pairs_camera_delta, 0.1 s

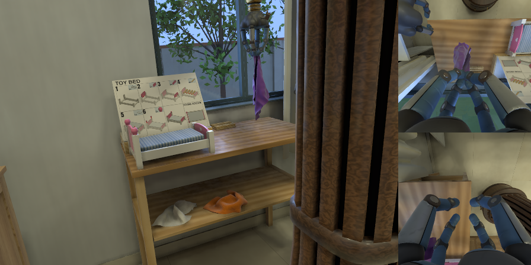R 530 -145 1272, 8 96 26, -42 27 -87, 42, tips 0 -31 179, 31 0 179, 0 31 179, -31 0 179. L 268 -385 1289, 8 96 26, -42 27 -87, 0, tips 0 9 178, 12 2 179, -1 -10 181, -12 -2 180. Base. Camera 1144, -8 -96 -26

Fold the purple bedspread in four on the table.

R: grip=+1 index index_x=+0 index_y=+0 index_z=+0 middle middle_x=+0 middle_y=+1 middle_z=+0 ring ring_x=-1 ring_y=+0 ring_z=+0 | L: position x=+0 y=+0 z=+0 thumb thumb_x=+0 thumb_y=-20 thumb_z=-13 index index_x=-30 index_y=-2 index_z=-21 middle middle_x=+1 middle_y=+33 middle_z=-24 ring ring_x=+32 ring_y=+2 ring_z=-23 | base forward=+0 left=+0 turn_left=+0.0
